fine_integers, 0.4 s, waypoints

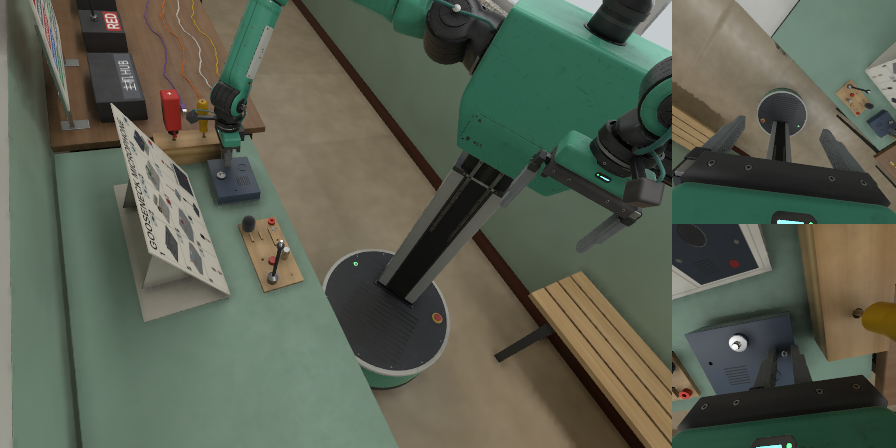R 260 -663 55, 1 0 -100, -58 -81 -1, 21. L 421 52 536, 0 0 -100, 0 -100 0, 110. Base. Camera 919 -108 866, -63 -16 -76, -51 83 25
25962,-66315,5546,-29887,9575,-126,2087,42127,5201,53562,-31398,-8,36,11000,0,0,0

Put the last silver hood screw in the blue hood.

27422,-62224,9760,-29946,9597,-102,2087,42133,5186,53560,-31409,-7,20,11000,4,48,1
